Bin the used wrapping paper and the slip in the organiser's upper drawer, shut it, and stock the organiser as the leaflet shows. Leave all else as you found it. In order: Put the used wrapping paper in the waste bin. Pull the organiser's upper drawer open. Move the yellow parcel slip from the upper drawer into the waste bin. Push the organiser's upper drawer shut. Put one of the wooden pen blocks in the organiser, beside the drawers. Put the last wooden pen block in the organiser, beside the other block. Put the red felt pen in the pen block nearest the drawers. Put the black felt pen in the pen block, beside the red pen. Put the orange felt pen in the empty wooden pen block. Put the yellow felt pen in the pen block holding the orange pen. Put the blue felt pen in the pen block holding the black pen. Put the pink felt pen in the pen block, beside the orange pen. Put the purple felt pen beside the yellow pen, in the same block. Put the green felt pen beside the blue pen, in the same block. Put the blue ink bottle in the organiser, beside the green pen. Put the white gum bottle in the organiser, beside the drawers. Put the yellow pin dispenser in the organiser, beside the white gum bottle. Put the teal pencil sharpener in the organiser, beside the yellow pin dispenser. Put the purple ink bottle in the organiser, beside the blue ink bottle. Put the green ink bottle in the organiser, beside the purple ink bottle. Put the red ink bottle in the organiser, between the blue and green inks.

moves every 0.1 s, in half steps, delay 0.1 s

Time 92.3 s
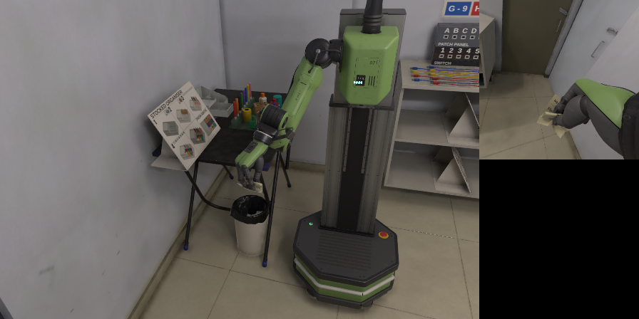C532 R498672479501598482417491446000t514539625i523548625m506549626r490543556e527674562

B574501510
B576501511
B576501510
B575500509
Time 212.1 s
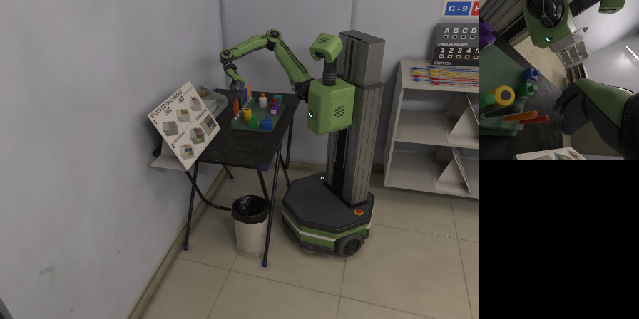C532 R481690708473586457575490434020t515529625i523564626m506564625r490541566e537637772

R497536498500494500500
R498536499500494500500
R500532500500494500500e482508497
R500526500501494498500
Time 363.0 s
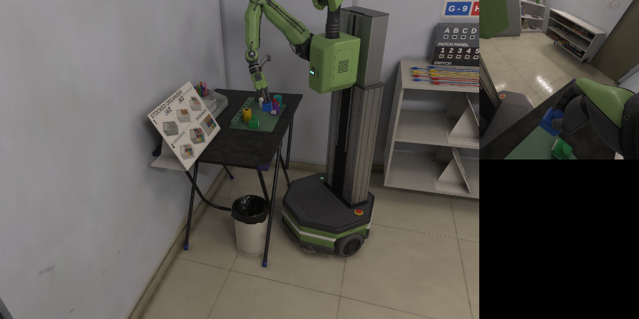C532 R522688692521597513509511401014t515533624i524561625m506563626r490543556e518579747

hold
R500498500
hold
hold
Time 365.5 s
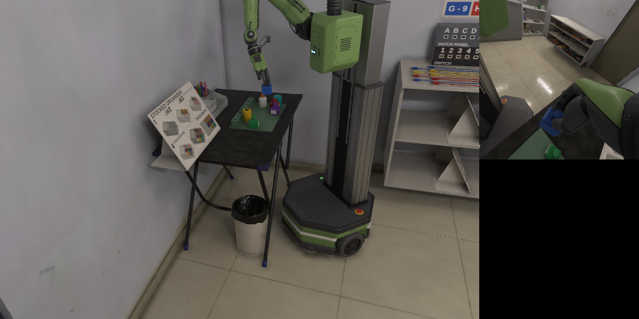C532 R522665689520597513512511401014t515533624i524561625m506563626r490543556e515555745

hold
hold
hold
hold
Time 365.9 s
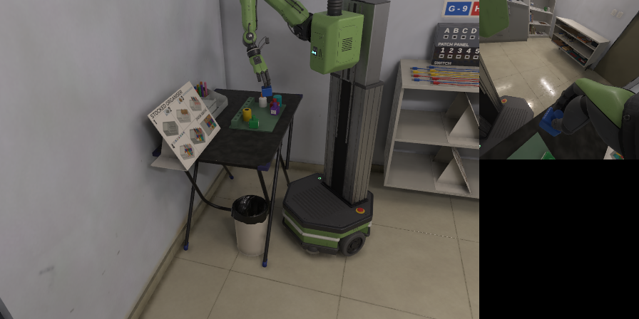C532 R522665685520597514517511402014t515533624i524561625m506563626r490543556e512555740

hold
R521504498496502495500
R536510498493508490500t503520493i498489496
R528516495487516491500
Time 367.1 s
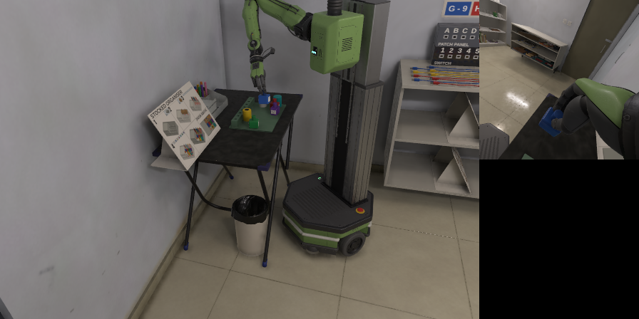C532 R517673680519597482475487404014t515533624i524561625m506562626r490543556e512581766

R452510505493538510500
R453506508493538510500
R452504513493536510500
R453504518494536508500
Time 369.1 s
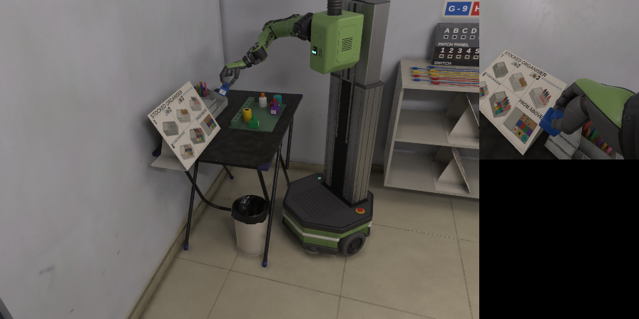C532 R472672710459589481409460507014t515533624i524561625m506562626r490543556e537629788

R485484538493538503500
R489484536490538503500
R493484534489538502500
R493484534489538502500
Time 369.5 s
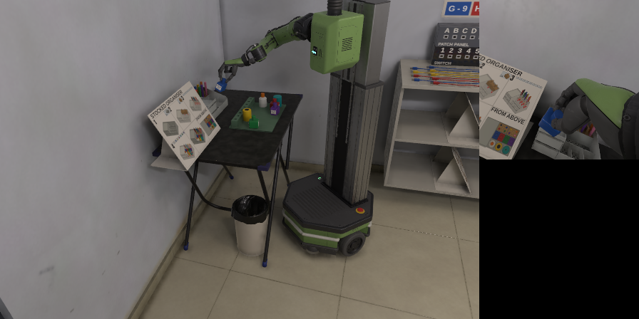C532 R469669718453587488415460535014t515533624i524561625m506562626r490543556e540640785

R492488536490538500500
R487496542493538500500
R480506549495538497500t501520493
R480512552496538495500
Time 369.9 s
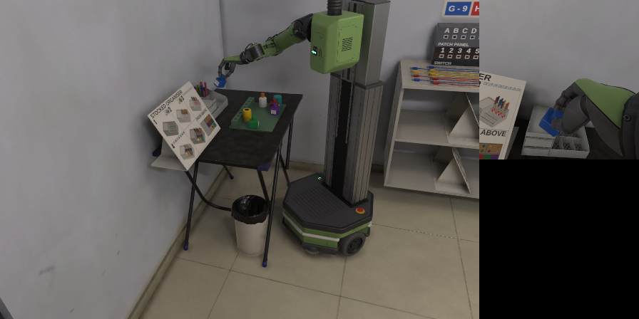C532 R467667726451587494428463559014t515533624i524561625m506562626r490543556e540649781

R480514552495538494500
R484514550495538494500
R484516547495538494500
R482518543493536493500
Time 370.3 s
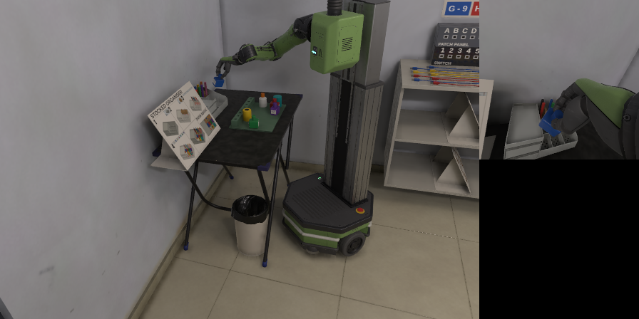C532 R463671737454589504446469578014t515533624i524561625m507562626r490543556e538655776

R475518539490536493500
R464520533485536497500
R455522529484534498500
R450526529482534497500
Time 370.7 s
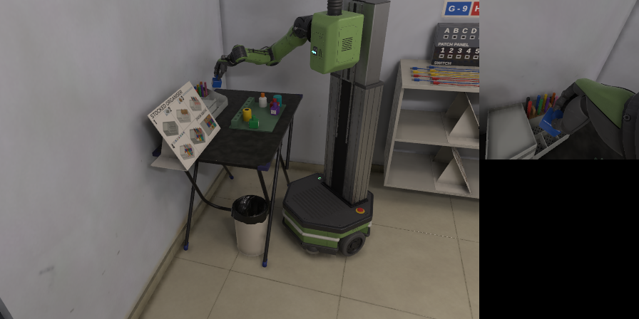C532 R458675745460591508468477592014t515533624i524561625m507562626r490543556e534660769

R453528528483534496500
R458532529485534494500
R462536529486534492500
R469540530485534490500
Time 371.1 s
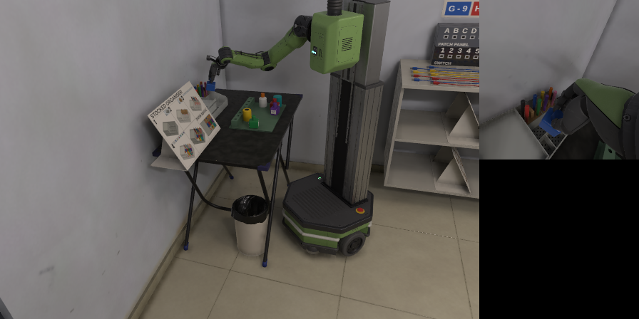C532 R448682751465594506491490599014t515533624i524561625m507562626r490543556e527663760

R476544530486532488500
R479548529489528487500
R480550528490522490500
R482548522493512495500
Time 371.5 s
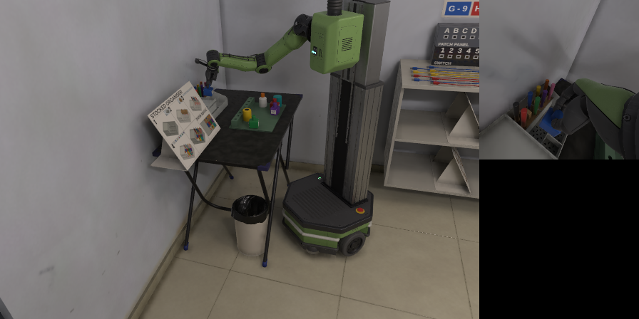C532 R442691757475597504514500599014t515533624i524561625m507562626r490543556e520663752

R485544514
R491534506498500503500
R496526502
R500514500
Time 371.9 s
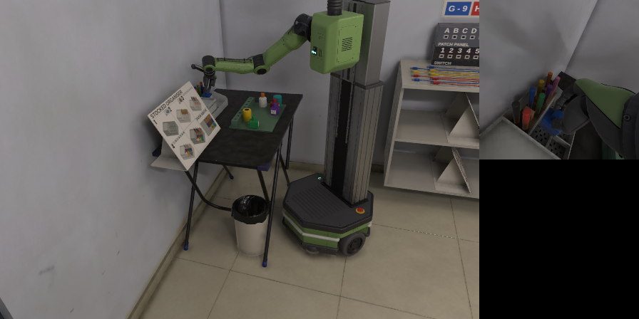C532 R439701761477597501519504598014t515533624i524561625m507562626r490543556e518663749

hold
hold
hold
hold
R497500500500498500500
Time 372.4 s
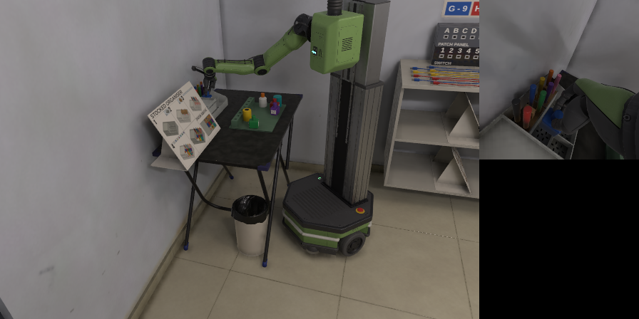C532 R439703761476597501519504598014t515533624i524561625m507562626r490543556e518663748

R494500501
R493500503500498500500
R493502503500496500500
R494506501
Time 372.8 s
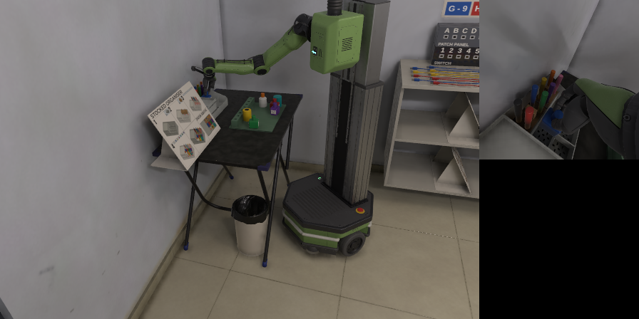C532 R438703761476597500518504598014t515533624i524561625m507562626r490543556e518663748

R497510500
R498512499498500499500
R497512500
R497510500
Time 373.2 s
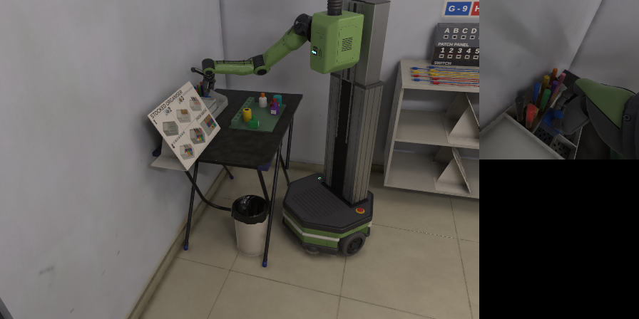C532 R437705761477597499517505598014t515533624i524561625m506562626r490543556e518663748

R499512502498500499500
R499512502
R497510500498500496500
R497510500
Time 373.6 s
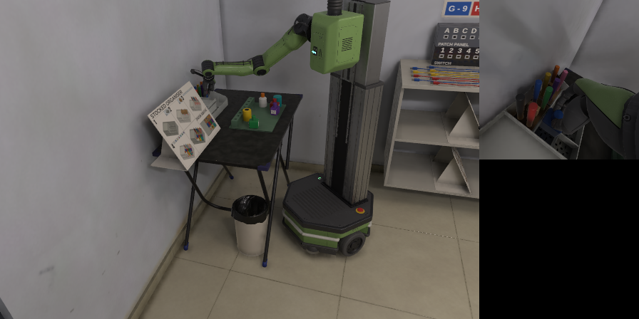C532 R437708761478598498517506598014t515533624i524561625m506562626r490543556e517663747

R497510500498500499500
hold
R500502500
hold
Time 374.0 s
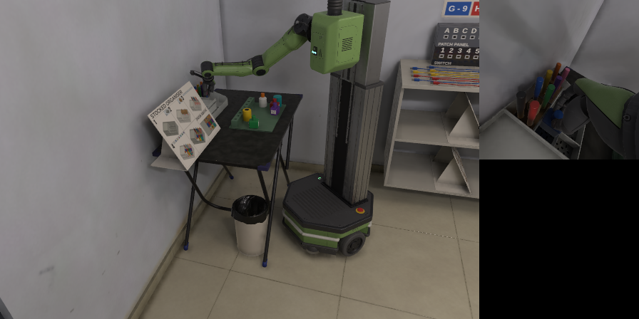C532 R437710761479598497517506598014t515533624i523561625m506562626r490543556e517663746

hold
hold
R500506500500500503500
R502514501
R503522500500498503500
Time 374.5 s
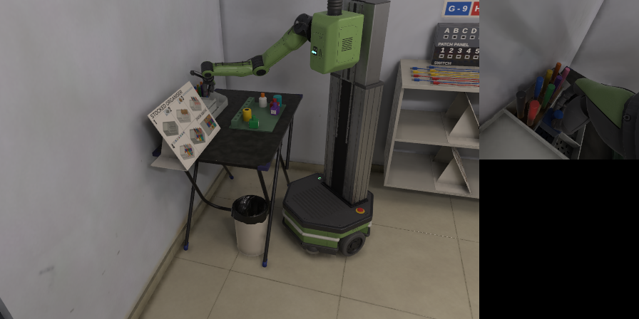C532 R437710762479598497517506598014t515533624i523561625m506562626r490543556e517664746

R503526500
R503524500499500502500
R500516500
R500508500
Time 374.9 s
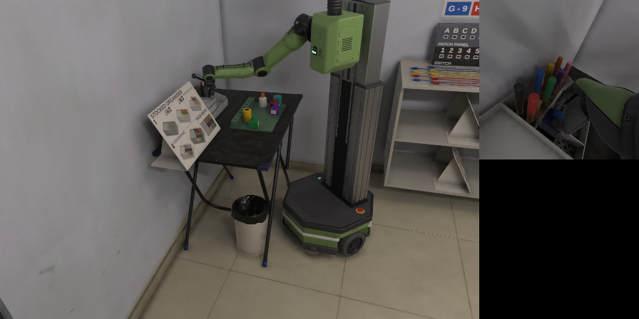C532 R437715762477597497516507598014t515533624i523561625m506562626r490543556e518665746

hold
hold
hold
hold
Rt501510497i499494498m500494497
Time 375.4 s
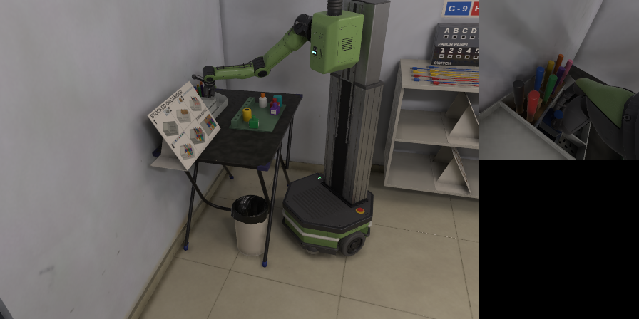C532 R437716762477597497516507598014t515533624i523561625m507562626r490543556e518665745

Rt499500500i500499500m500499500
Rt500499500i500502500m500502500
Rt500498500i500503500m500503500
Rt500497500i500504500m500504500
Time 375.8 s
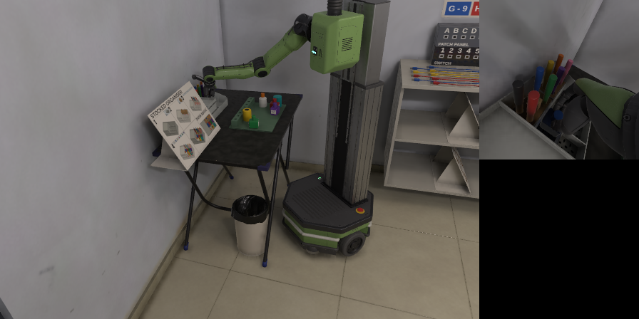C532 R437716762477597497516507598018t515530625i524563625m507564626r490543556e518665745

Rt500493500i500507500m500507500r500499502
Rm500505500r500498506
Rr500497507
Rt500499500i500501500r500498506
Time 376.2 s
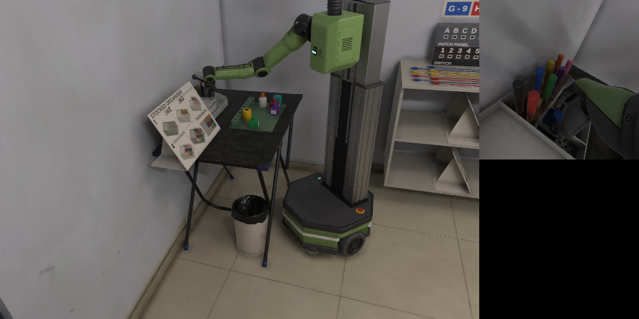C532 R437716762477597497516507598031t515524625i524569625m507570626r490541560e518665745

Rr500500504
Rm500499500r500500503
hold
Rr500500501
hold
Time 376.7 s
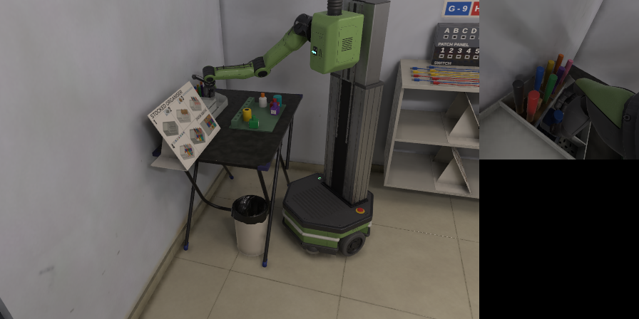C532 R437716762477597497516507598031t515523625i524570625m507570626r490540566e518665745

hold
R498496499
R498488499e498488499
R500476500e498474499
R503462500e500462500
R503452500e500456500
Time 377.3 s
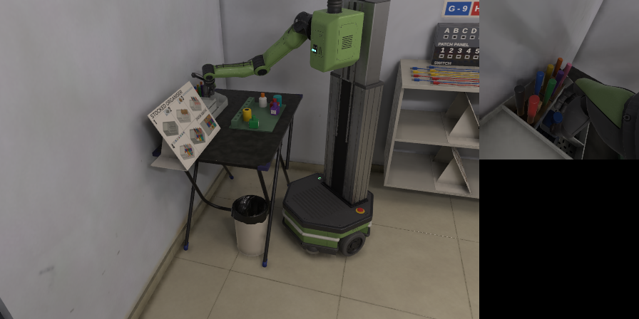C532 R437713762477597496516507598031t515523625i524570625m507570626r490540566e518663745

R500444500e499452502
R500446500e497452500
R500452500e498454499
R501454498e498456499
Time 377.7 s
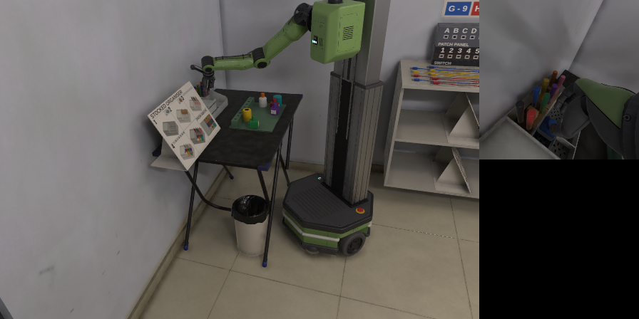C532 R437701762477597497517507598031t515523625i524570625m507570626r490540566e518653746

R501454498e498456499
R500456500e500456500
R502458501e500456500
R502456501e500456500
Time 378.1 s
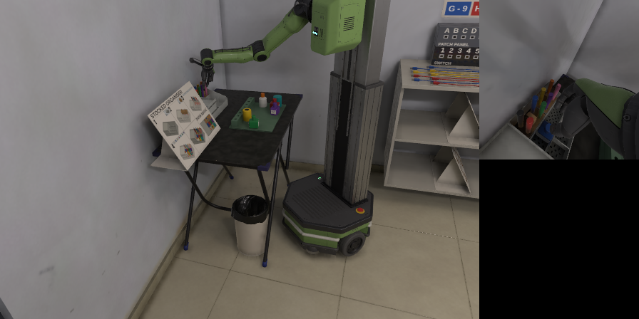C532 R437692762477597497517507598031t515523625i524570625m507570626r490540566e518644746

R500454500e500454500
R500454500e498454499
R501452498e498454499
R501456498e500454500
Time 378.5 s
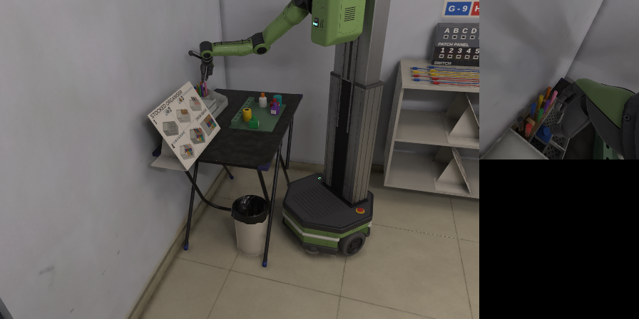C532 R437682762477597497517507598031t515523625i524570625m507570626r490540566e518634746

R500466500e500456497
R502478501e500470497
R500490500
hold
